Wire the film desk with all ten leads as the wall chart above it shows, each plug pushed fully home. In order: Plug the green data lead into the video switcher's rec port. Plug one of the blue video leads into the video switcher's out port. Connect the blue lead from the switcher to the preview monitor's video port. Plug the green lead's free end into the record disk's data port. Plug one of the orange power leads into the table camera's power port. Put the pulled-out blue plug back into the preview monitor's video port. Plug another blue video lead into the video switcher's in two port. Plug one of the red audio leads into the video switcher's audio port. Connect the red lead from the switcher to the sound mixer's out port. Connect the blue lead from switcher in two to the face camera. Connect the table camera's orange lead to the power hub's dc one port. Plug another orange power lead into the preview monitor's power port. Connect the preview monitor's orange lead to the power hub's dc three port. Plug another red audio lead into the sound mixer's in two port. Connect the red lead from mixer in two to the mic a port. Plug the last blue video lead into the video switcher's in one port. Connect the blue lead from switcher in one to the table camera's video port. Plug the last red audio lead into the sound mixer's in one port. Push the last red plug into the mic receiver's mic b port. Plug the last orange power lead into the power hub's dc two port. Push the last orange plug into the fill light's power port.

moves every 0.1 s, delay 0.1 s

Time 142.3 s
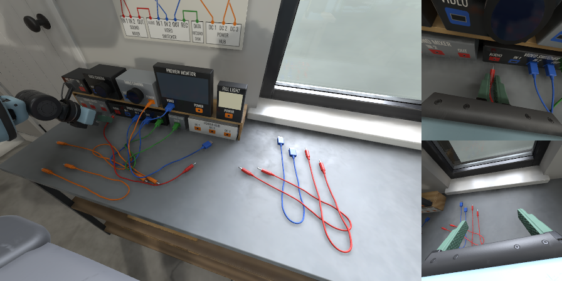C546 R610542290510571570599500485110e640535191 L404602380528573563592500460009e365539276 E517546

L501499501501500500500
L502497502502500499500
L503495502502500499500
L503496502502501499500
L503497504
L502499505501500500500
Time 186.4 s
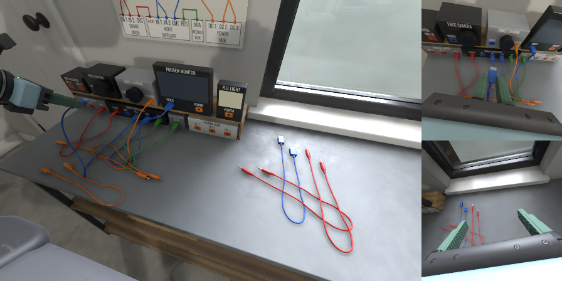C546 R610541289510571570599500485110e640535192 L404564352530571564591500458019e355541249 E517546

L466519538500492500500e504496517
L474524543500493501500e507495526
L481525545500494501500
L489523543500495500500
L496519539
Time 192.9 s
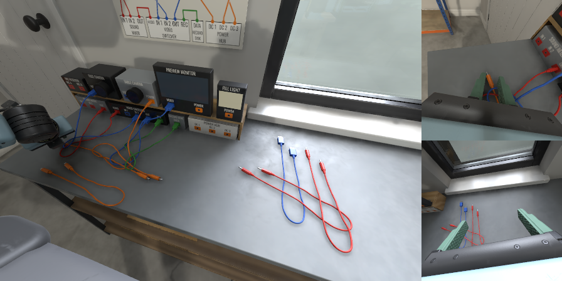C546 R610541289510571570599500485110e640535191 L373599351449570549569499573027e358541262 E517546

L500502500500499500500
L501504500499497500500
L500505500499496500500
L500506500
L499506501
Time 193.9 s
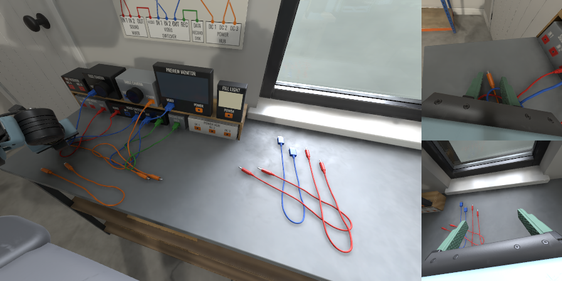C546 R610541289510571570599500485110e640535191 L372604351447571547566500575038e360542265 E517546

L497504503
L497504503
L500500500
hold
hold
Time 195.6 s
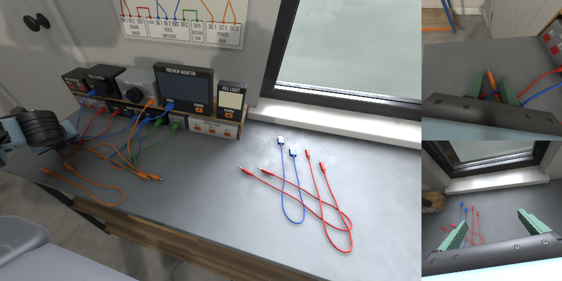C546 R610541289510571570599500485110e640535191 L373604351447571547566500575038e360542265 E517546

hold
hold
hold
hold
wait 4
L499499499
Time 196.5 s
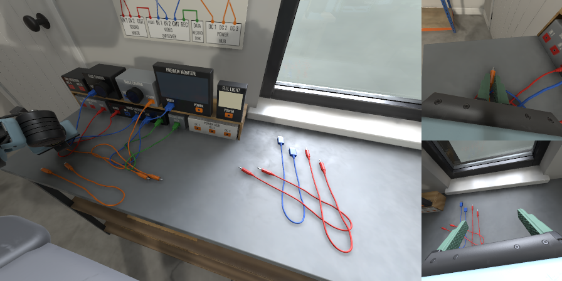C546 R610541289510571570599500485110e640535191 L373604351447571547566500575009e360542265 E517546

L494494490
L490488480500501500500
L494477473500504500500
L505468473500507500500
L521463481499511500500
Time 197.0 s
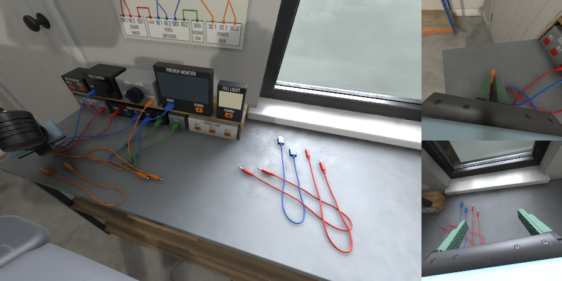C546 R610541290510571570599500485110e640535191 L373593339451571551572500570009e355540252 E517546

L535463490499513500500
L544468495500514500500
L549474497500515500500
L553479498499515500500
L555484498499514500500
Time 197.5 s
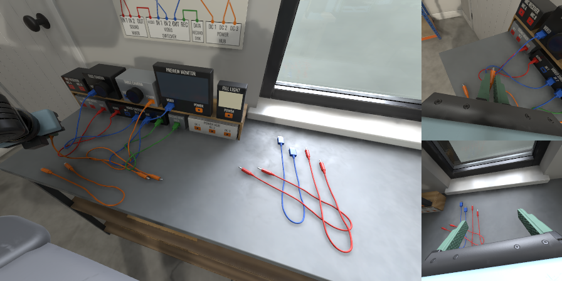C546 R610541289510571570599500485110e640535191 L395578337465571560586500550009e356539254 E517546

L557489499500513500500
L558492499500513499500
L557494499499513499500
L557494499499513500500
L557496500500514500500e524496541
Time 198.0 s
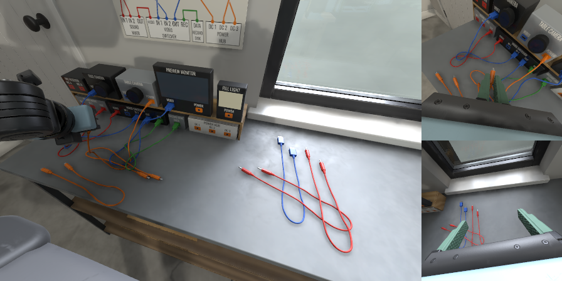C546 R610541289510571570599500485110e640535191 L426574336481572567596500528009e364540274 E517546

L557499502500514500500e527494540
L557504505500515500500e529497538
L557510507499516500500e530501535
L555514510499516499500
L553518512500517499500
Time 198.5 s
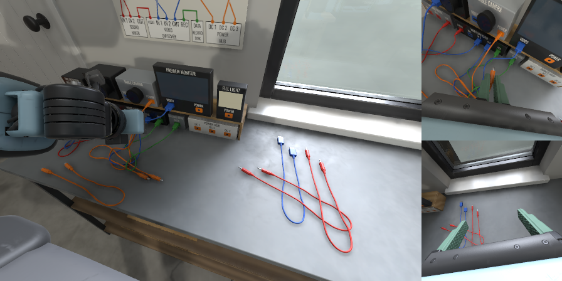C546 R610542290510571570599500485110e640535191 L457577339500573569600500500009e381539295 E517546

L551521513500517500500
L550523515500516500500e528511521
L544527518500513499500e528510518
L537530521500510499500
L526530522500507499500
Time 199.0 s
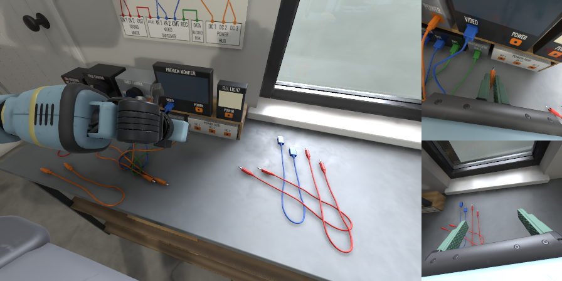C546 R610541289510571570599500485110e640535191 L484592349518573566596500473009e396545305 E517546

L515528521500504500500
L507522517
L504515513
L501508507
hold
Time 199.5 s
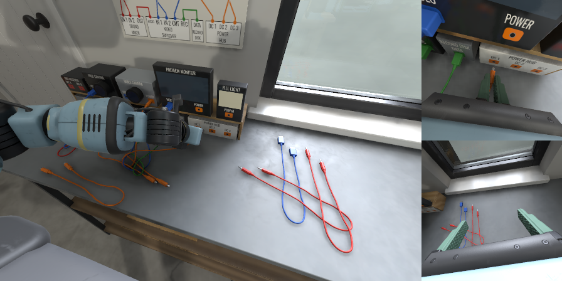C546 R610541289510571570599500485110e640535191 L487600356520573565596500471009e401550307 E517546

hold
hold
L500500500
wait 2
L501499502
L501498503499500499500
L501498504
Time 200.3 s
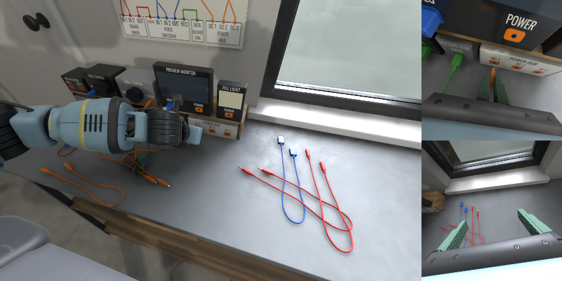C546 R610541289510571570599500485110e640535191 L487600356520573565596500471009e401550307 E517546

L501499505
L502499505
L502500505
L502500505
L502500505
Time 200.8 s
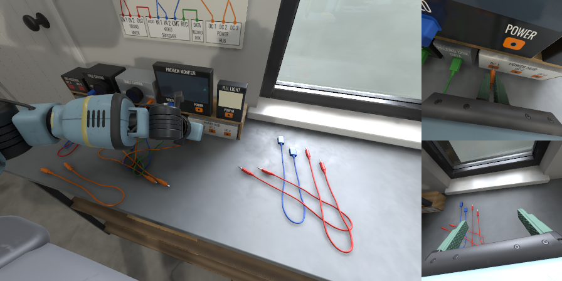C546 R610541289510571570599500485110e640535191 L488600359520573565596499471009e402550308 E517546

L502500506e504495502
L503500507e504495502
L503500508e502499501
L503500509
L503500511
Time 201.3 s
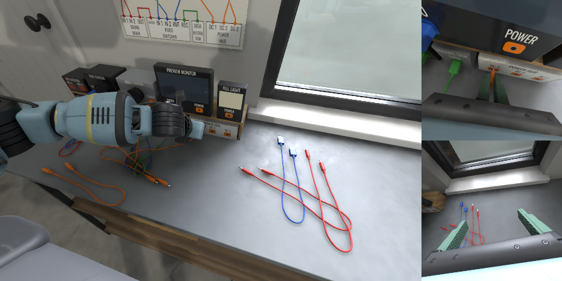C546 R610541290510571570599500485110e640535192 L488600361520574564596499471009e403549309 E517546

L504500512
L500501501500500500500
L500500501502500500500
hold
hold
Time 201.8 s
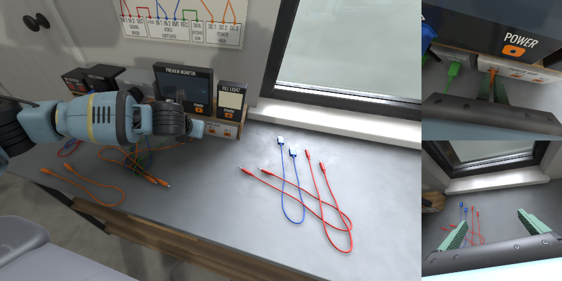C546 R610541289510571570599500485110e640535191 L488600361520574565596500471009e403549309 E517546

hold
L501500501500500499500
L500500500500500500500
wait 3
L500500500500500500520
hold
hold
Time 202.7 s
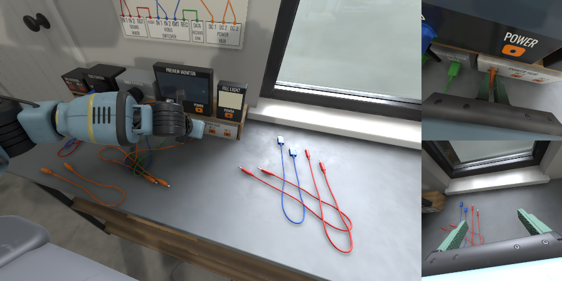C546 R610541289510571570599500485110e640535191 L488600361520574564596500471025e403549309 E517546

hold
hold
L498494495501501499500
L496484487
L491477477501504500500
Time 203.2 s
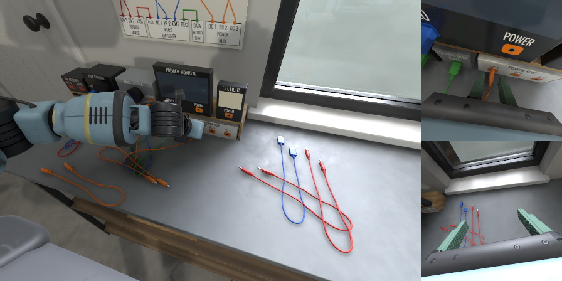C546 R610541289510571570599500485110e640535191 L487596357521573565595499469029e401548308 E517546

L487474468500509500500
L483479464500516500500e463486479
L482486465501522500500
L481493467501526500500
L482496469501527500500
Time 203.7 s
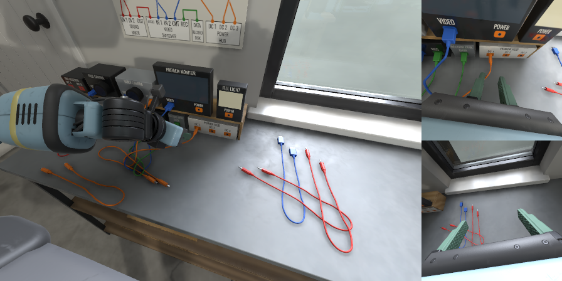C546 R610541289510571570599500485110e640535191 L479587341540572556581500441029e381543295 E517546

L483498469500526500500
L482499469500526500500
L482498470500526499500
L482497471501526499500
L483499471501526499500
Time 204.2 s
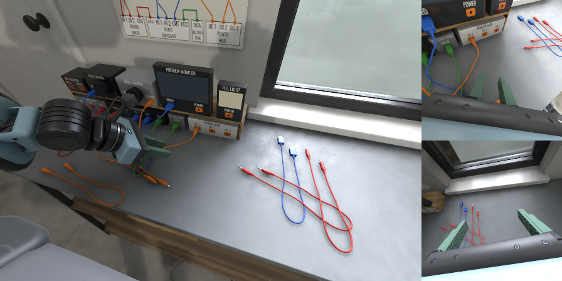C546 R610541289510571570599500485110e640535191 L468586322564571529540501408029e365541275 E517546

L483503471500526499500
L488511474500523499500
L495522480500518499500
L502528487500512500500
L506527494
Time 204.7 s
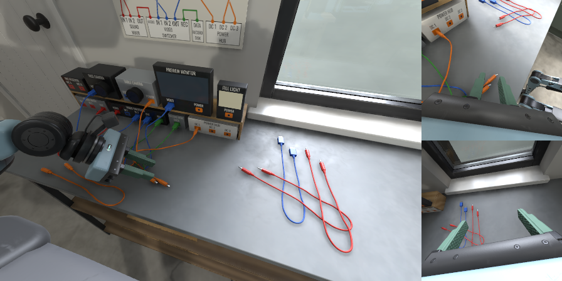C546 R610541289510571570599500485110e640535191 L465594312571570507509501400029e361542268 E517546

L506518499
L503508500
L500502500
hold
hold
L500501501499501500511
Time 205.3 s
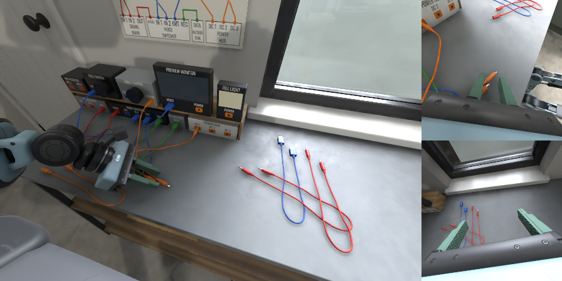C546 R610541289510571570599500485110e640535191 L466599312571570507508501400029e362543271 E517546

L501503501
L502504501
L501505501
L501505501499500500500
L501505501
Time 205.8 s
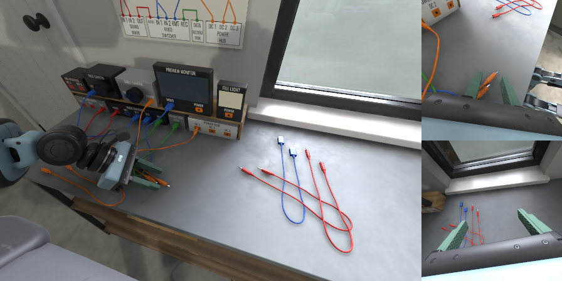C546 R610541289510571570599500485110e640535191 L467601312571570505507500400040e363544272 E517546

L501505500
L501505500
L502505500
L503504500e503498505
L504504500
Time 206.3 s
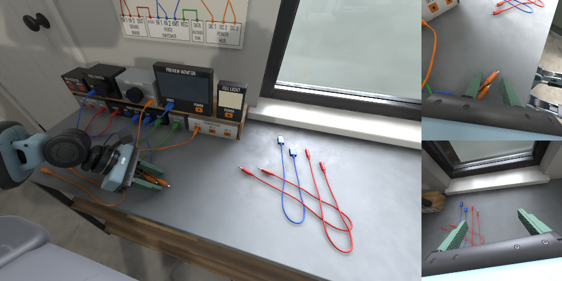C546 R610541289510571570599500485110e640534191 L468603312571570505507499400040e364544274 E517546

L504504501
L503504500
L500500500
hold
hold
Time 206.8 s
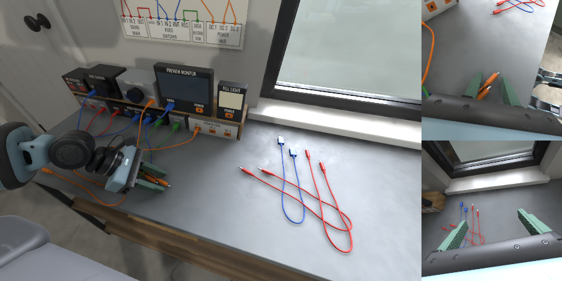C546 R610542289510571570599500485110e640535191 L468604312571571505507499400040e364544274 E517546

hold
hold
hold
L499500500500500500460
hold
hold
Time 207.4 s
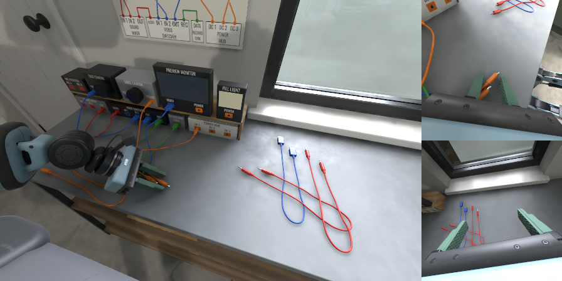C546 R610541290510571570599500485110e640535191 L468604312571570505507500400019e364544274 E517546

hold
L500501500
hold
hold
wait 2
L500498500
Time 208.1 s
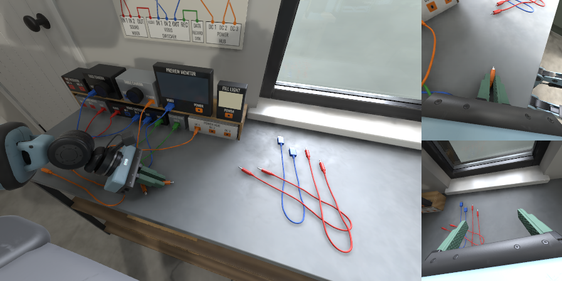C546 R610541290510571570599500485110e640535191 L468604312571570505507500400009e364544274 E517546

L498487500
L496473501500499500500
L497460504500496500500
L500455509500491500500
L506462516500483500500
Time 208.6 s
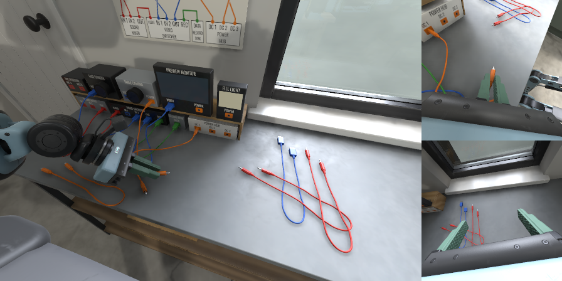C546 R610541290510571570599500485110e640535191 L467589314570571510514499401009e362541271 E517546

L512473523500477500500
L516484526501474500500
L517491527501473499500
L517494526501473499500e522496531
L517495526500473499500
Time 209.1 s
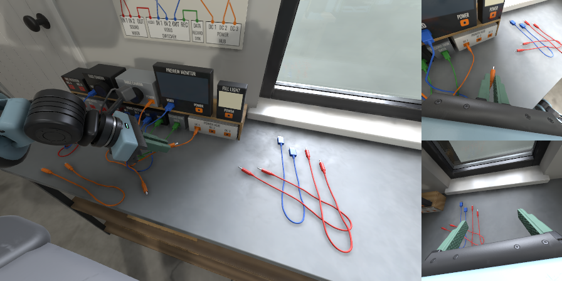C546 R610541290510571570599500485110e640535191 L476580329556570544561500421009e370540282 E517546

L517494526501473499500
L516495526501473499500
L516496528500473499500
L516497530500475500500e543498534
L516501532501480500500e541498528
